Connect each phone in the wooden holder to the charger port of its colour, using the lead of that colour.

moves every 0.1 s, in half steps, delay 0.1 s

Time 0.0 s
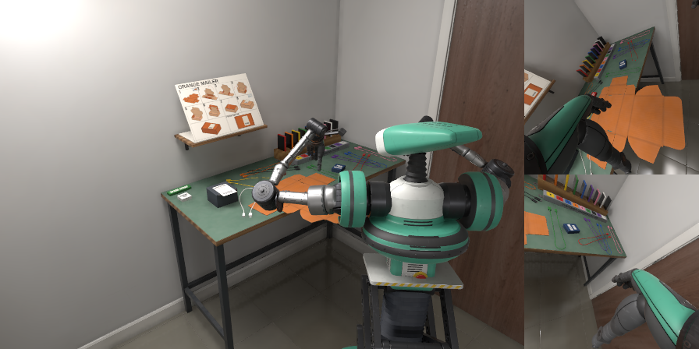C524 R663671656500600499511501599096t515488623i521606624m504606625r487607622l472604602e718658580 L555659626500600500488500401096t515512623i521394624m504394625r487393622l472396602e497663562

hold
Rm500498500
Ri498500500m500481499r500489501l500498501
Ri496500500m500456485r500458494l502476507
Ri495500500m502444462r502436467l506446496
Rm502457456r503448447l507438468
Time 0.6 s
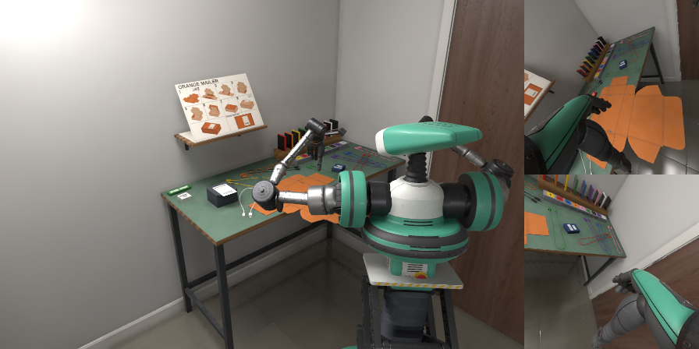C524 R663671656500600499511501599081t515488623i518606624m504563611r488564615l474579609e718658580 L555659626500600500488500401096t515512623i521394624m504394625r487393622l472396602e497663562

Ri498500500m502481468r502475456l504461454
Rr501496478l502488462
Rm500499494l500501483
Rm500500495r500501495l501500494
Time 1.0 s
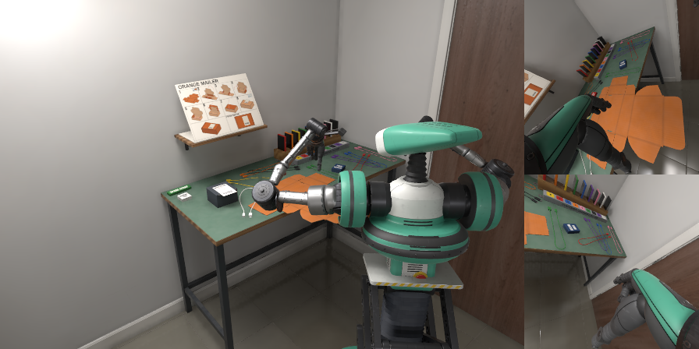C524 R663671656500600499511501599071t515488623i516605624m506544578r490539571l478539562e718658580 L555659626500600500488500401096t515512623i521394624m504394625r487393622l472396602e497663562

hold
L501500498500502500500
L503502500500504497500
L504506498500506497500e501510498
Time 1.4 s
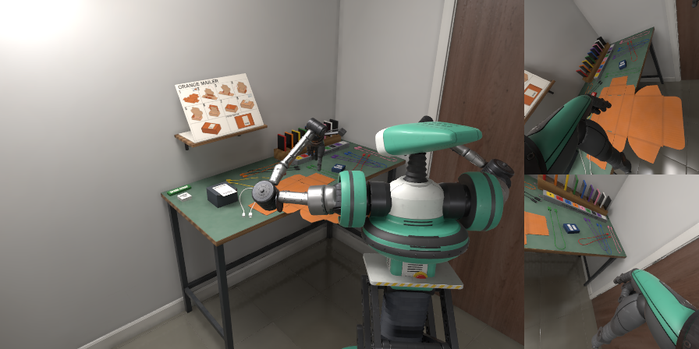C524 R663671657500600499511501599072t515488623i516605624m506544574r490540567l479539560e718658580 L555659626501600500487500401096t515512623i521394624m504394625r487393622l472396602e497663562

L505508496500510497500e501514496
L508510496501512496500e500516493
L508510496500514493500
L508514493500516493500
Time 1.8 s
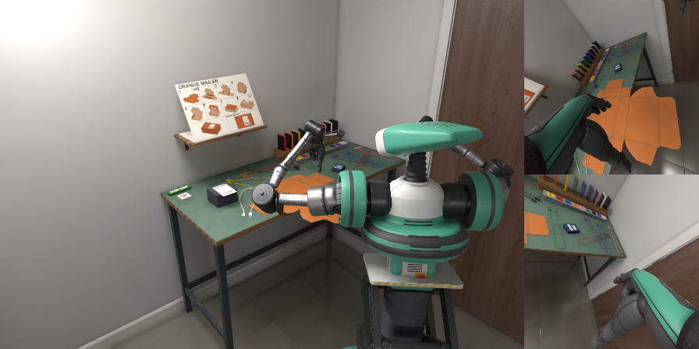C524 R663671657500600499511501599072t515488623i516605624m506544574r490540567l479539560e718658580 L556662625504600500479501402096t515512623i521394624m504394625r487393622l472396602e497666560

L506514495500516493500
L505514494502516491500e499522482
L503514492502516491500e497520478
L500514490503518490500e496522472
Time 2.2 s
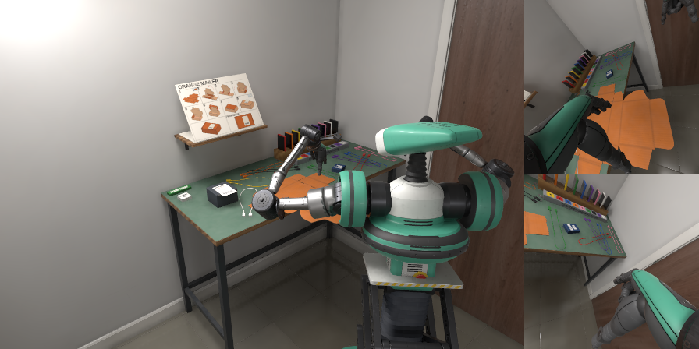C524 R663671657500600499511501599072t515488623i516605624m506544574r490540567l479539560e718658580 L558665624510599500467503406096t515512623i521394624m504394625r487393622l472396602e497671556

L497514490504516491500e495524466
L493514490504514491500e495520464
L491512488506514492500e494518458
L488512489509514492500e497516458
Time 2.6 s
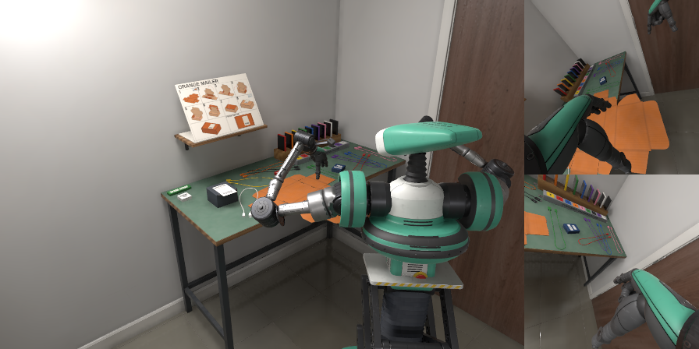C524 R663671657500600499511501599072t515488623i516605624m506544574r490540567l479539560e718658580 L557668622517598502457509410096t515512623i521394624m504394625r487393622l472396602e496676549

L484508488510512493500e498512456
L482508487509510494500e496506455
L481506488508508496500e495500454
L478504489508506499500e495498454
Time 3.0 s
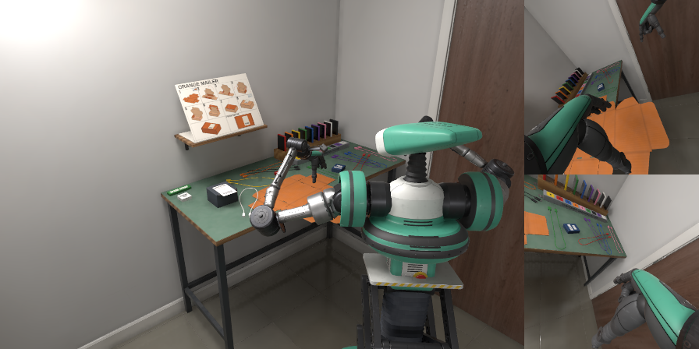C524 R663671657500600499511501599072t515488623i516605624m506544574r490540567l479539560e718658580 L553669620522597508451518414096t515512623i521394624m504394625r487393622l472396602e495678539

L478502489510504500500e496494455
L478502489509504502500e495490454
L478500489510504503500e498490459
L480498490509504504500e497486460
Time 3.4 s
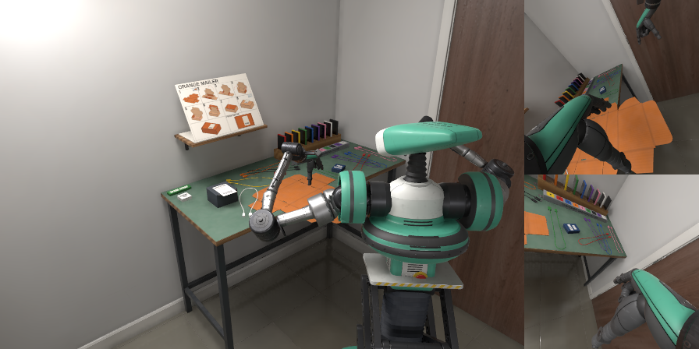C524 R663671657500600499511501599072t515488623i516605624m506544574r490540567l479539560e718658580 L548670618521597514449524418096t515512623i521394624m504394625r487393622l472396602e494676530

L482498491509504504500e498480463
L485498494506502505500e497482470
L486498495506502505500e500484477
L489496494506502505500e500486477
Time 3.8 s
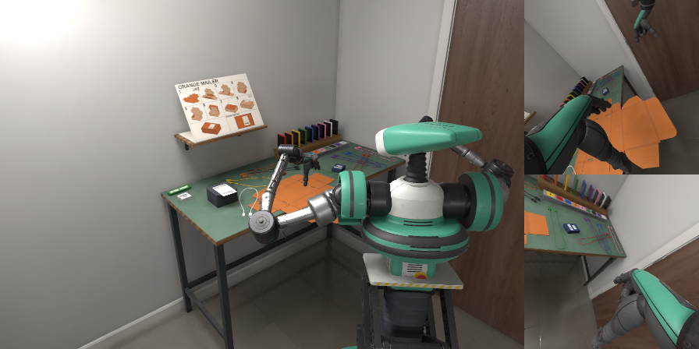C524 R663671657500600499511501599072t515488623i516605624m506544574r490540567l479539560e718658580 L545669616518596519446526420096t515512623i521394624m504394625r487393622l472396602e494673523

L492496494505502504500e500486483
L494498495e500490487
L496498499503500502500e500492493
hold
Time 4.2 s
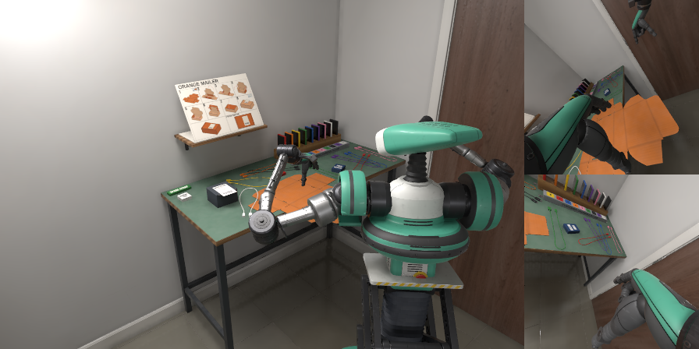C524 R663671656500600499511501599072t515488623i516605624m506544574r490540567l479539560e718658580 L543669616516596522445527421096t515512623i521394624m504394625r487393622l472396602e494670520

L500498500
hold
hold
R501494498 L500496497e502506507
R500478497e506464492 L500482497e505524524
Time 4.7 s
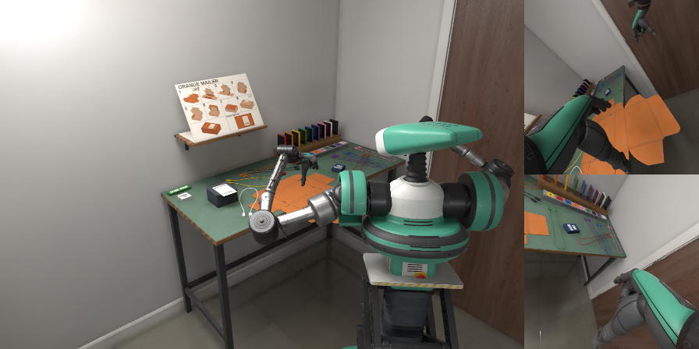C524 R663671656500600499511501599072t515488623i516605624m506544574r490540567l479539560e718657580 L543668616516596522445527421096t515512623i521394624m504394625r487393622l472396602e494671520

R500460497e508434486 L500464497e511528538
R500452497e505424484 L498454499e515518544
R498456499e500428483 L498454499e517506540
R500470500e501442486 L500468500e519506534
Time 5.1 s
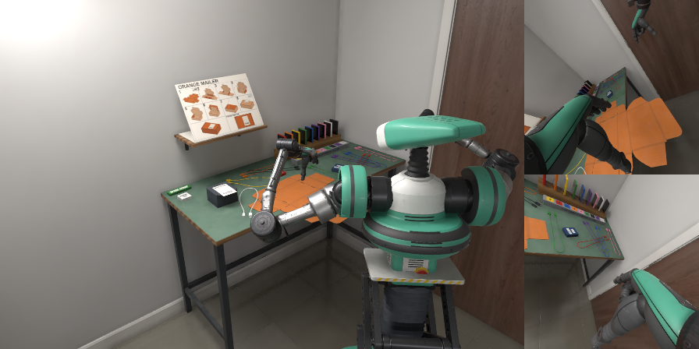C524 R663662656500600499511501599072t515488623i516605624m506544574r490540567l479539560e718643577 L543660615516596523445528421096t515512623i521394624m504394625r487393622l472396602e497675528

Re502464491 L500484503e522518531
R500502503 L502498504e515520524
Le506510512
hold
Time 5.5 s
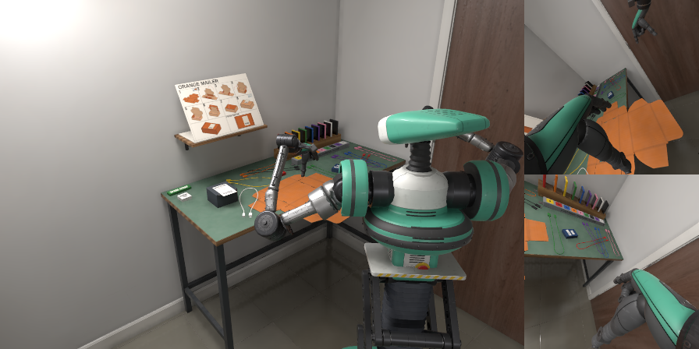C524 R663661656500600499511501599072t515488623i516605624m506544574r490540567l479539560e718639575 L543658616516596522445527421096t515512623i521394624m504394625r487393622l472396602e500678533

L498496499500500500500
hold
B500499502
B501497507
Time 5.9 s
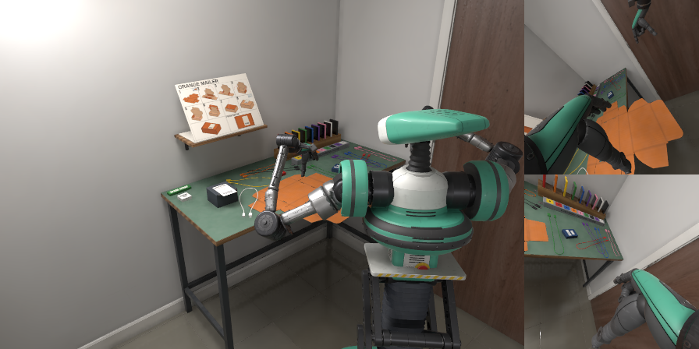C524 R663660656500600499511501599072t515488623i516605624m506544574r490540567l479539560e718638576 L543658616516596522445527421096t515512623i521394624m504394625r487393622l472396602e500678533

B503494514
B505491521
B507488528
B508485535
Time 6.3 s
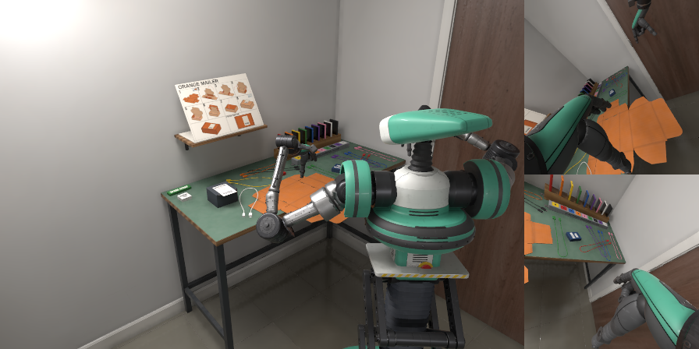C524 R658660660500600499505501600072t515488623i516605624m506544574r490540567l479539560e718638583 L541658613515596523449527418096t515512623i521394624m504394625r487393622l472396602e503678528

B510482541
B511480546
B513478552
B514476558
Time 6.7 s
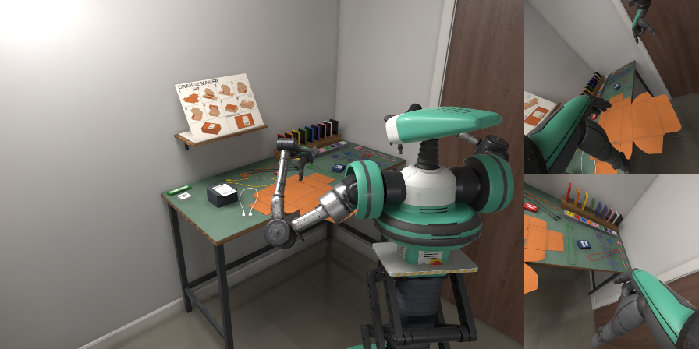C524 R647660668501600499492501600072t515488623i516605624m506544574r490540567l479539560e717638600 L537658605512596525461527412096t515512623i521394624m504394625r487393622l472396602e510678516

B516474563
B517472567
B518470572
L502500501 B519468576
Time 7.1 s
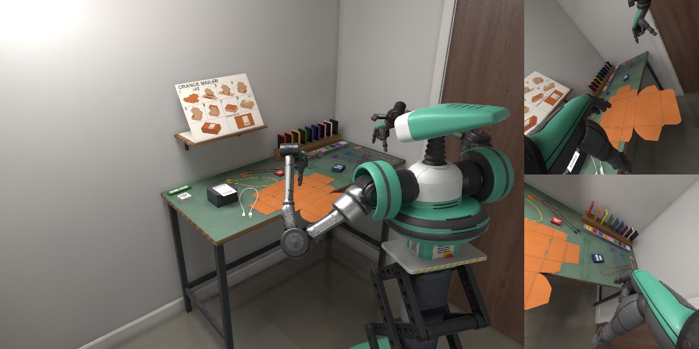C524 R628660677501600499472501596072t515488623i516605624m506544574r490540567l479539560e711638624 L533658594507596527479527406096t515512623i521394624m504394625r487393622l472396602e524678501

B520467579
B520466581
B521465583
B522465585
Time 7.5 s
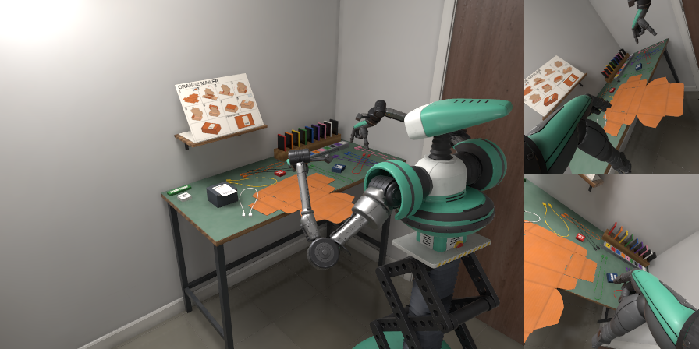C524 R605660683501600499451501587072t515488623i516605624m506544574r490540567l479539560e697638650 L532658580500596527501527404096t515512623i521394624m504394625r487393622l472396602e545678487

B522464587
B522464587
B522464587
B522464587
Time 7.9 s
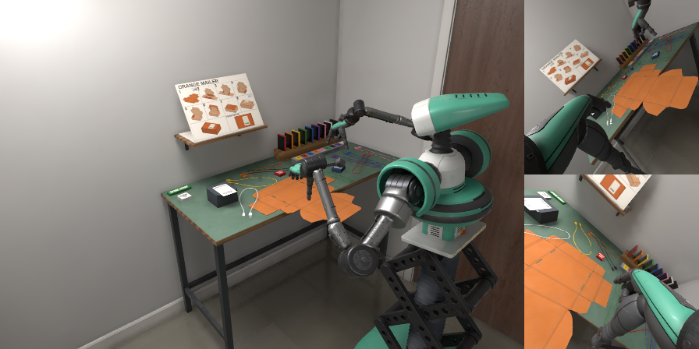C524 R578660682501600500430501572072t515488623i516605624m506544574r490540567l479539560e676638674 L534658564493596527526527407096t515512623i521394624m504394625r487393622l472396602e570678478

B522464586
B522465584
B521466581
B520467579
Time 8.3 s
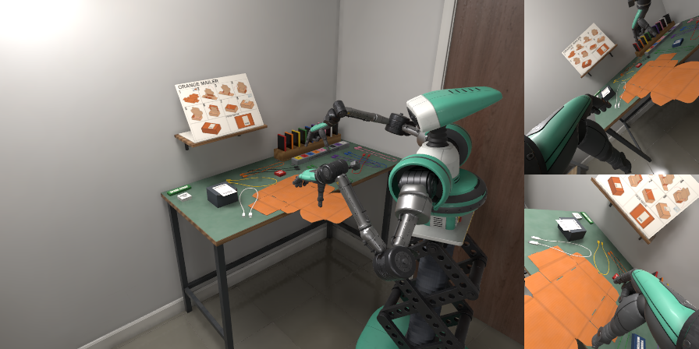C524 R553660676501600500415501552072t515488623i516605624m506544574r490540567l479539560e650638692 L539658550487596524548527417096t515512623i521394624m504394625r487393622l472396602e596678476

B519469576
B518470573
B517471568
B516473564
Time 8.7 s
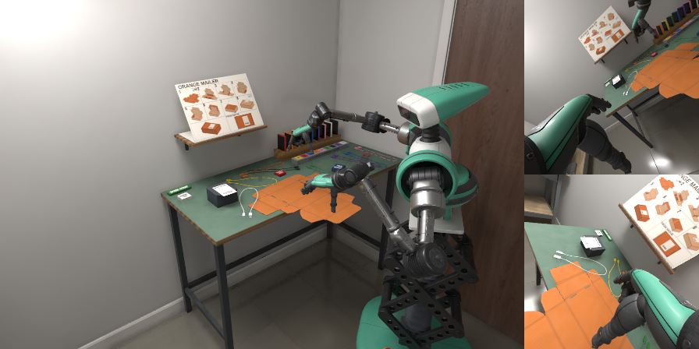C524 R533660665501600500405501532072t515488623i516605624m506544574r490540567l479539560e624638701 L547658539482596521565527429096t515512623i521394624m504394625r487393622l472396602e618678479

B514476559
B513478553
B511480547
B510482542
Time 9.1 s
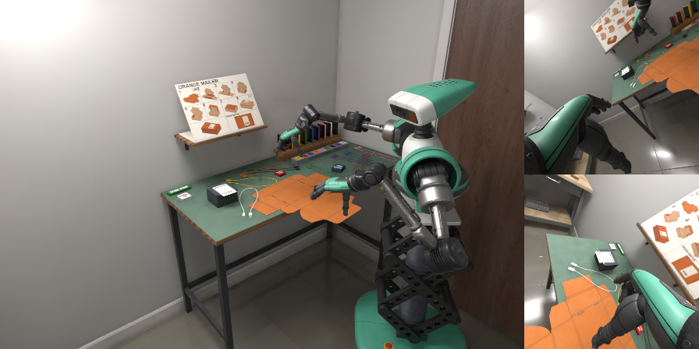C524 R520661654501600500401501517072t515488623i516605624m506544574r490540567l479539560e604638705 L554658532479596517575527440096t515512623i521394624m504394625r487393622l472396602e634678484

B508485536
B507487529
B505490522
B503493515
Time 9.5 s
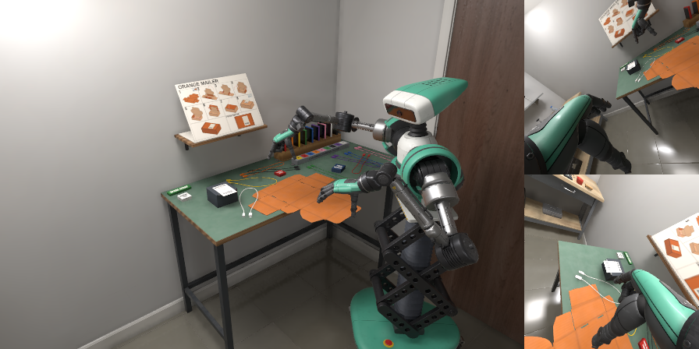C524 R514661647501600500400501508072t515488623i516605624m506544574r490540567l479539560e593638705 L558658529477596515580527447096t515512623i521394624m504394625r487393622l472396602e642678488

B502497509
hold
hold
hold
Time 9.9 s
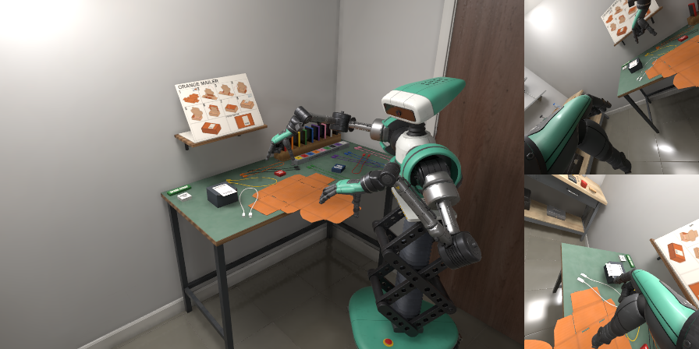C524 R513660646501600500400501506072t515488623i516605624m506544574r490540567l479539560e591638705 L559658528477596515581527448096t515512623i521394624m504394625r487393622l472396602e644678489

hold
hold
R520504527498512503500t500505501i499496501
R541510556498524506500t500510501i499490501
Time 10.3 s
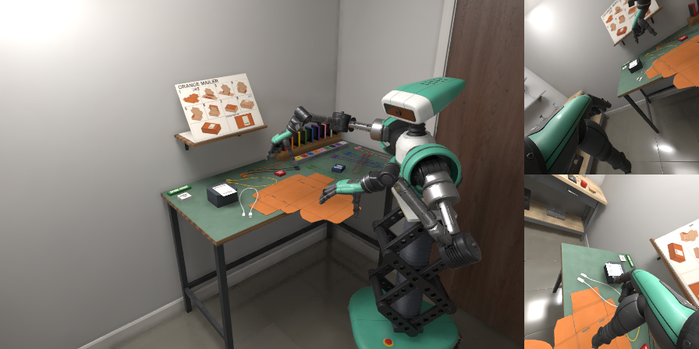C524 R514661648500600500400500509070t515489623i515605624m506544574r490540567l479539560e592639707 L559658528477596515581527448096t515512623i521394624m504394625r487393622l472396602e644678489

R561514581497534508500t500512501i500489501
R573516595497540510500t500511500i500490500
R577518603496542512500t500505500i500494500
R577520603494544511500t500504499
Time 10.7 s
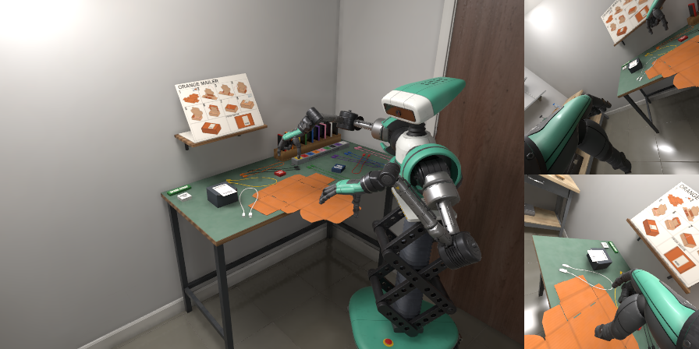C524 R528664666492600498407493536050t515502624i515591625m506544574r490540567l479539560e608641722 L559658528477596515581527448096t515512623i521394624m504394625r487393622l472396602e644678489

R576520602496544509500i500498499
R577520601496544509500t499502499
R577520603496544509500
R576522605496544509500
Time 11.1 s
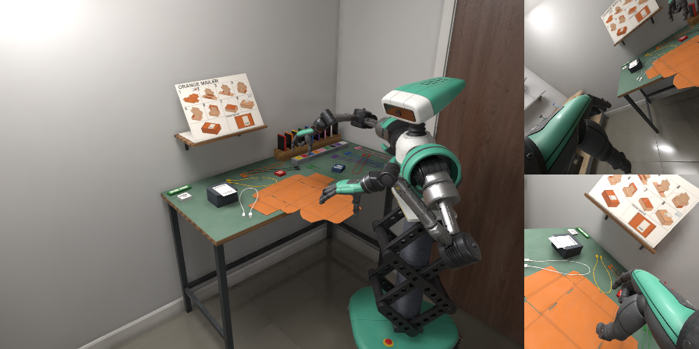C524 R544668688483599499424488564047t515505623i515589624m506544574r490540567l479539560e629642733 L559658528477596515581527448096t515512623i521394624m504394625r487393622l472396602e644678489

R575526604496544509500
R570528603497544508500t501499500
R570530603497544508500
R570530603497544508500
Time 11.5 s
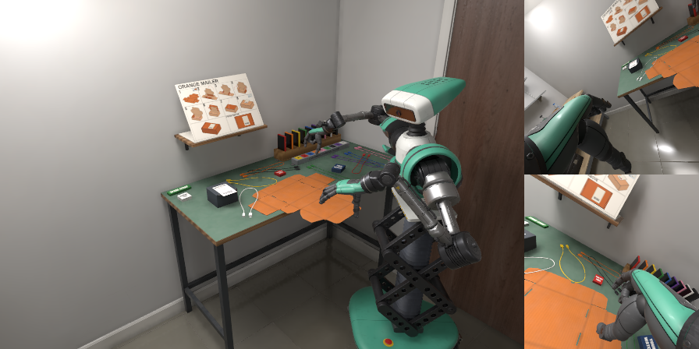C524 R559674710476597502449485585047t515504623i515589624m506544574r490540567l479539560e653639736 L559658528477596515581527448096t515512623i521394624m504394625r487393622l472396602e644678489

R570530603494544508500e600484487
R569528602494542508500e592486481
R569528602496542509500e582488477
R569530602497544508500
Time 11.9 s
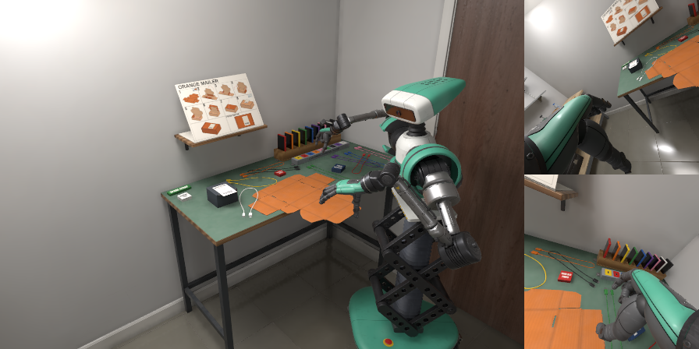C524 R573680732471596507479487597047t515504623i515589624m506544574r490540567l479539560e674636733 L559658528477596515581527448096t515512623i521394624m504394625r487393622l472396602e644678489

R569530602496544509500
R569530602494544508500
R570530603494544508500e544496478
R569530602496544509500e534500481
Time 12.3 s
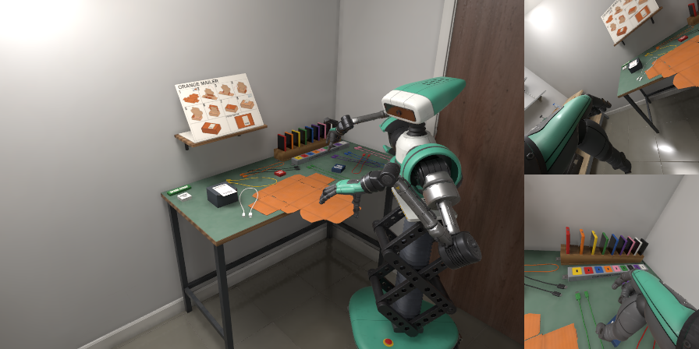C524 R588687753468594513511490599047t515504623i515589624m506544574r490540567l479539560e685633727 L559658528477596515581527448096t515512623i521394624m504394625r487393622l472396602e644678489

R569530602496544509500e526500485
R569530602497542508500e518500489
R567528603497542508500e509502494
R567530601496542509500e500508500
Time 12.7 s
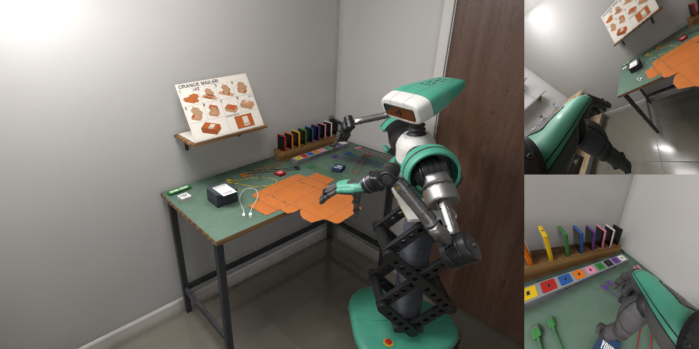C524 R603693775467592520542495591047t515504623i515589624m506544574r490540567l479539560e690634725 L559658528477596515581527448096t515512623i521394624m504394625r487393622l472396602e644678489

R559536592497540508500
R547544578496532505500
R525560554498520503500
R506572535499510502500
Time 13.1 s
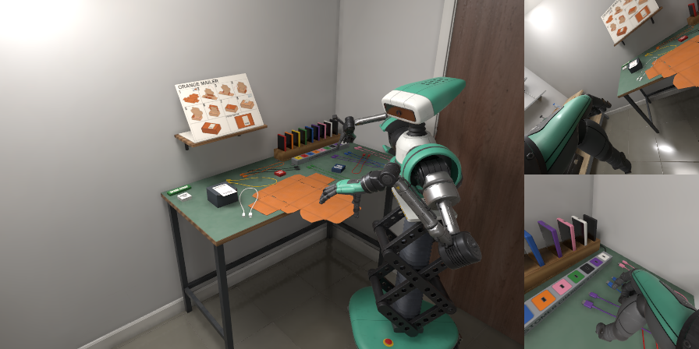C524 R613703792468592525562500579047t515504623i515589624m506544574r490540567l479539560e687635727 L559658528477596515581527448096t515512623i521394624m504394625r487393622l472396602e644678489

R493578520e462518521
R489574514e467520518
R490558510502500501500
R494538505
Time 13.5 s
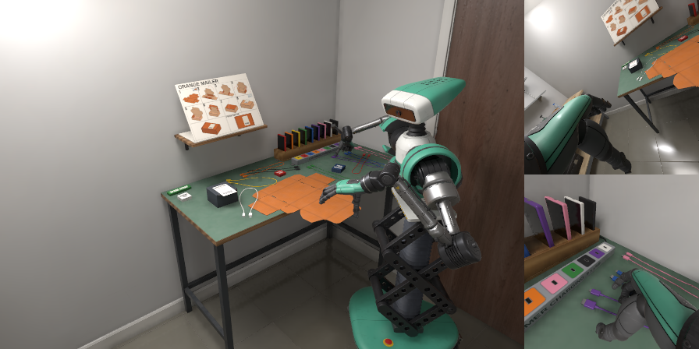C524 R611718796468591525563500578047t515504623i515589624m506544574r490540567l479539560e680638730 L559658528477596515581527448096t515512623i521394624m504394625r487393622l472396602e644678489

R497518500
R500504500
hold
hold
R506474492
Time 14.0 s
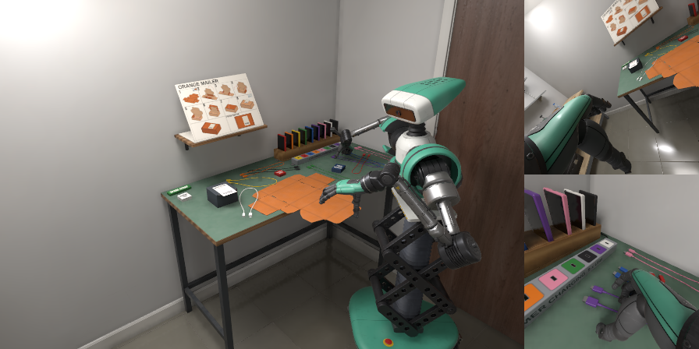C524 R611720796468591526563500578047t515504623i515589624m506544574r490540567l479539560e678638731 L559658528477596515581527448096t515512623i521394624m504394625r487393622l472396602e644678489

R513448482
R522424474
R524410468e556486469
R524408468e551488468
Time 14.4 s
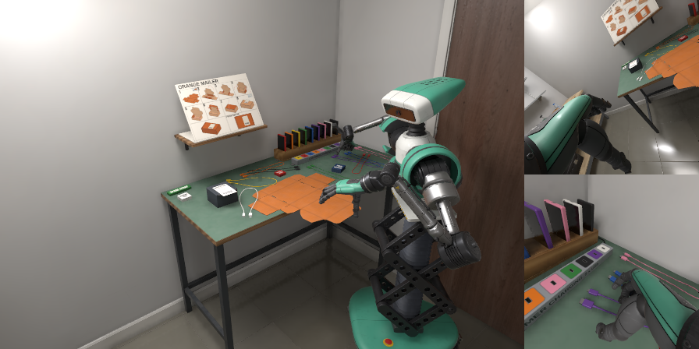C524 R614708792468591526563500578047t515504623i515589624m506544574r490540567l479539560e688635726 L559658528477596515581527448096t515512623i521394624m504394625r487393622l472396602e644678489

R520416473e544490471
R516438479
R510460487
R504482495
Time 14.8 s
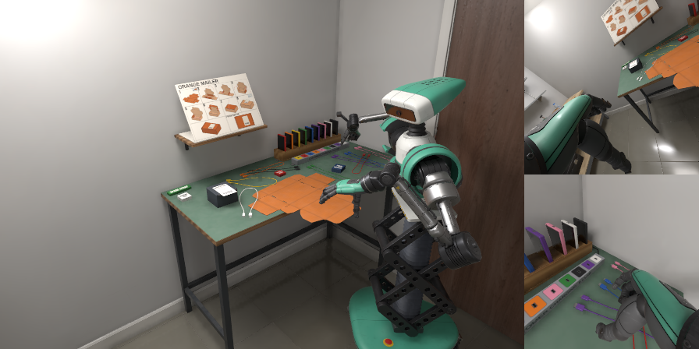C524 R618693787468591526563500578047t515504623i515589624m506544574r490540567l479539560e695633721 L559658528477596515581527448096t515512623i521394624m504394625r487393622l472396602e644678489

R501494498
hold
hold
hold
R494498501499500502500
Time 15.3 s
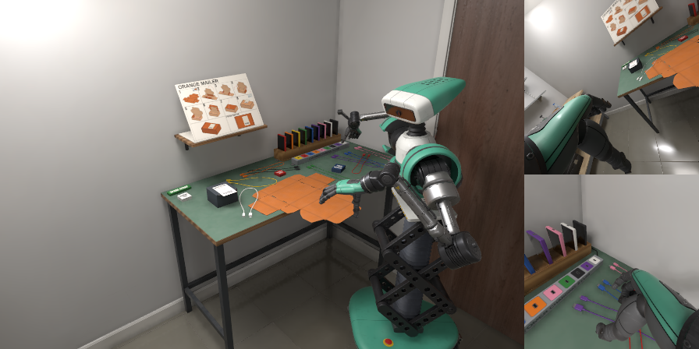C524 R618691786468591526563500578047t515504623i515589624m506544574r490540567l479539560e695633721 L559658528477596515581527448096t515512623i521394624m504394625r487393622l472396602e644678489

R479490504500498507500e495494504
R458478506498496516500e487488508
R434468505495494526500e479478512
R409456501492492534500e472470514
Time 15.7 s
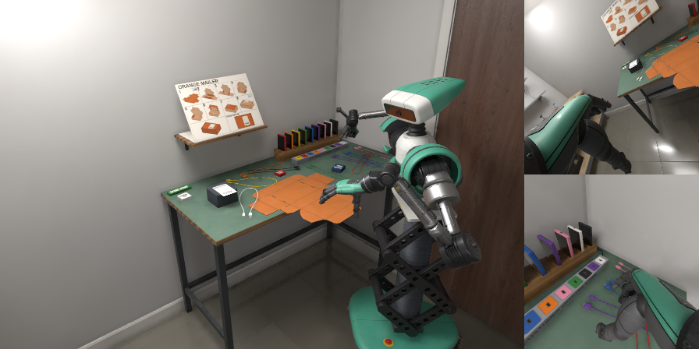C524 R609687787458588523561509579047t515504623i515589624m506544574r490540567l479539560e692631723 L559658528477596515581527448096t515512623i521394624m504394625r487393622l472396602e644678489

R385444496489490544500e460466517
R364432485485488554500e454468518
R343418472479486562500e447470520
R330406460473486570500e442472521
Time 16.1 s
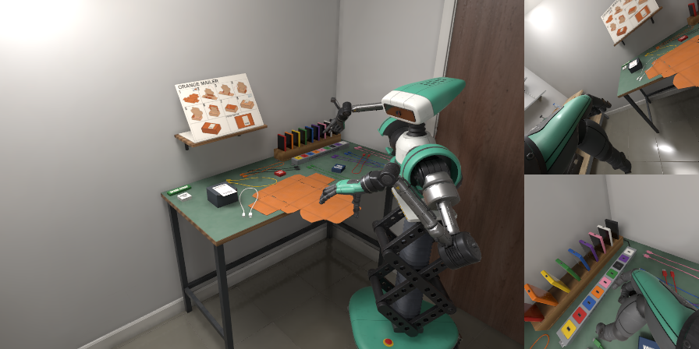C524 R580673784427568510546537581047t515504623i515589624m506544574r490540567l479539560e682624727 L559658528477596515581527448096t515512623i521394624m504394625r487393622l472396602e644678489

R324394448466486575500e437478520
R330382440460488580500e436486519
R343372439452490584500e438494516
R362366447446494585500e442500514
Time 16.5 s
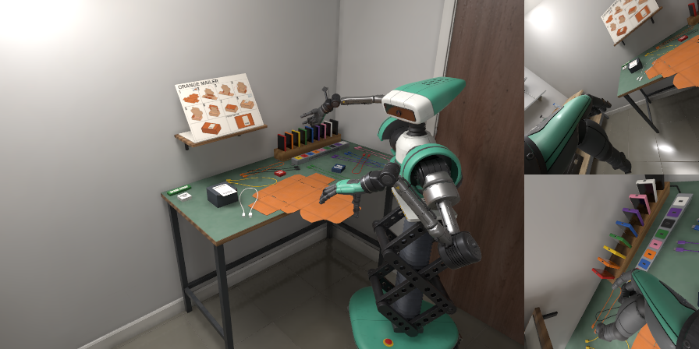C524 R543648771402518490507575566047t516504623i515589624m506544574r490540567l479539560e668621731 L559658528477596515581527448096t515512623i521394624m504394625r487393622l472396602e644678489

R387368460443498582500e445508514
R414374481441502578500e452512511
R443388502443504572500e457520510
R466404522445508566500e466524509
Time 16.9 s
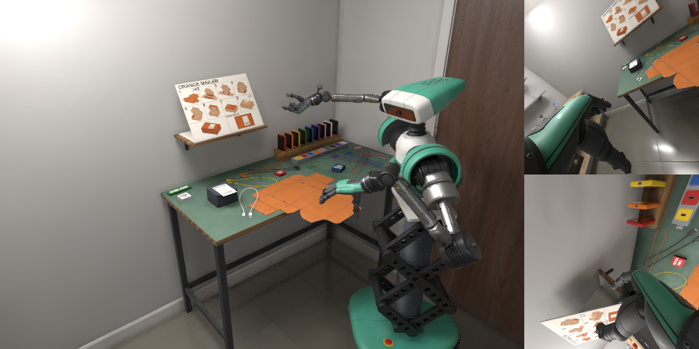C524 R524620767408460496461587532047t516504623i515589624m506544574r490540567l479539560e657623734 L559658528477596515581527448096t515512623i521394624m504394625r487393622l472396602e644678489

R484420535450510557500e472522507
R497440540457510548500e478522506
R504460538465508536500
R506474529476506525500
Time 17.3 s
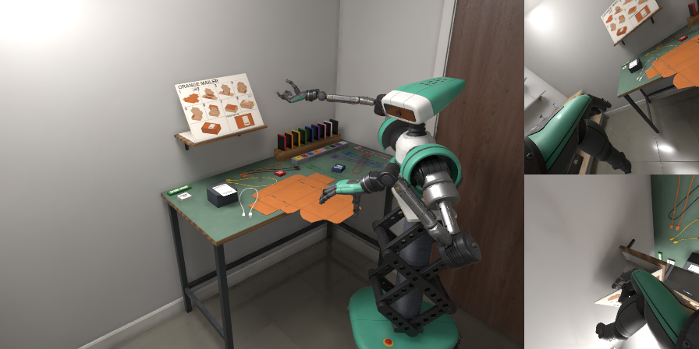C524 R523605776428434520434574509047t516504623i515589624m506544574r490540567l479539560e652628735 L559658528477596515581527448096t515512623i521394624m504394625r487393622l472396602e644678489

R504486518488504513500
hold
R502498501499500502500
hold
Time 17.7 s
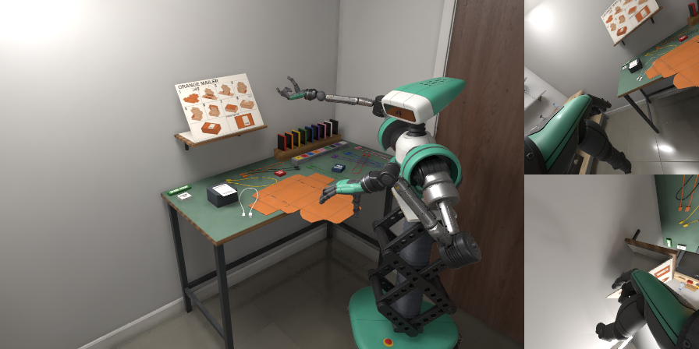C524 R524604778432431525430571506047t516504623i515589624m506544574r490540567l479539560e652628735 L559658528477596515581527448096t515512623i521394624m504394625r487393622l472396602e644678489

hold
hold
R498500496495500504500
R494502491486496509500
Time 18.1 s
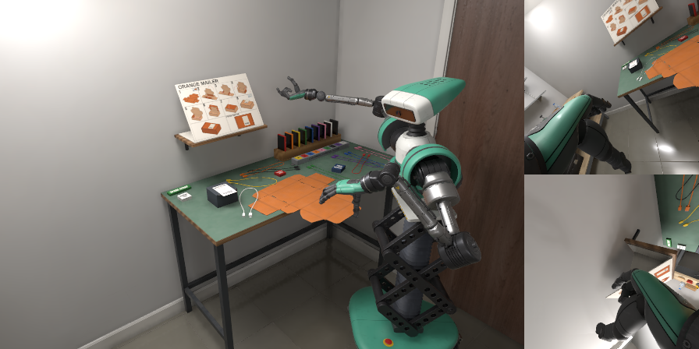C524 R524604778433430526429570505047t516504623i515589624m506544574r490540567l479539560e652628735 L559658528477596515581527448096t515512623i521394624m504394625r487393622l472396602e644678489

R490506483472492517500
R486512479458488526500
R487516478441486536500
R495524486426486542500e486552502
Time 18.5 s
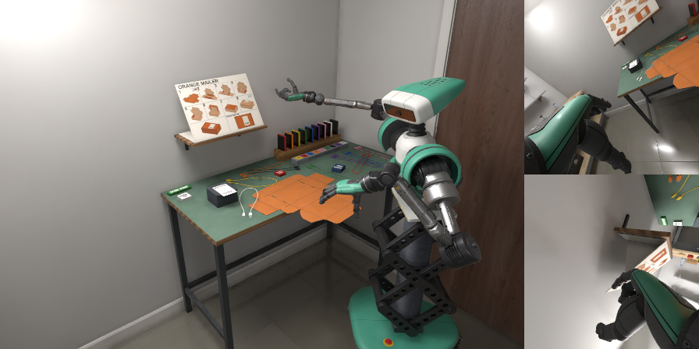C524 R521606775443429543418554480047t516504623i515589624m506544574r490540567l479539560e649636736 L559658528477596515581527448096t515512623i521394624m504394625r487393622l472396602e644678489

R505532496412488547500e493560502
R520544513399490554500e496576499
R539566534388494559500e505592494
R560584553380500563500e515600486
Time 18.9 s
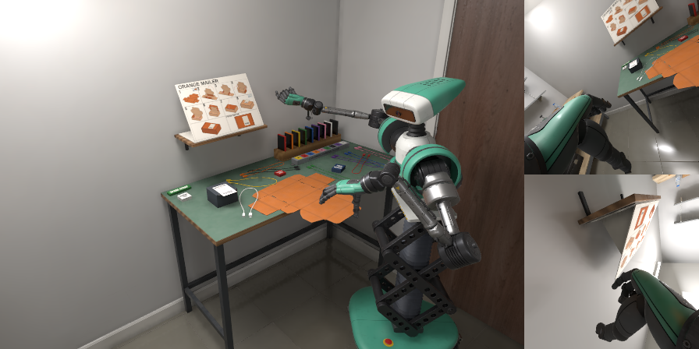C524 R526617779462458582411494456047t516504623i515589624m506544574r490540567l479539560e649651736 L559658528477596515581527448096t515512623i521394624m504394625r487393622l472396602e643678489

R585604567376508565500e530598480
R611626576375518566500e543594472
R634642578375528569500e556590465
R659650572378538569500e568582456
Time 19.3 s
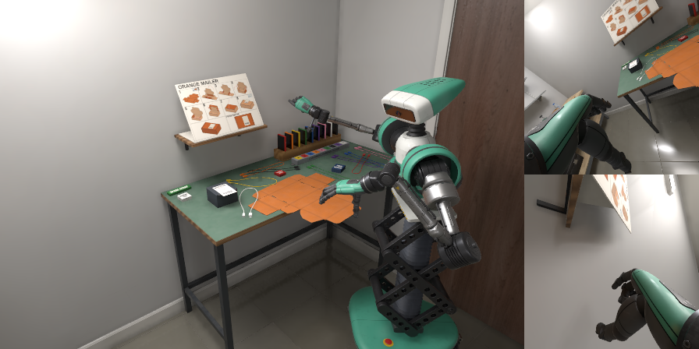C524 R549644794476529593429430504047t516504623i515589624m506544574r490540567l479539560e657671730 L559658528477596515581527448096t515512623i521394624m504394625r487393622l472396602e643678489

R680652560385546566500e578570449
R696642542396556565500e585556444
R706628522408562559500e588544439
R710608503419564551500e591530436
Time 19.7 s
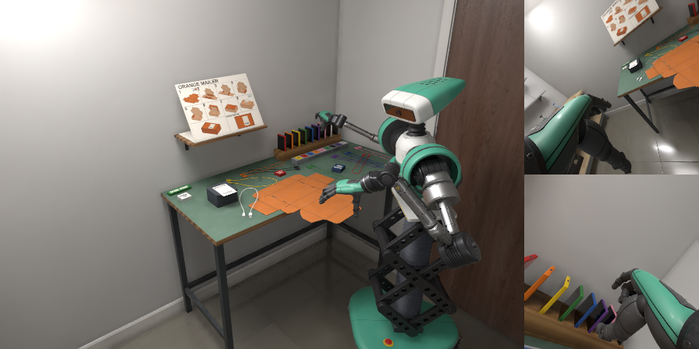C524 R589677802478579557480439577047t516504623i515589624m506544574r490540567l479539560e676684718 L559658528477596515581527448096t515512623i521394624m504394625r487393622l472396602e643678489

R705584487431566545500e589514435
R693560473443564540500e582502437
R675538464455560534500e574494441
R653522460464554525500e564490445
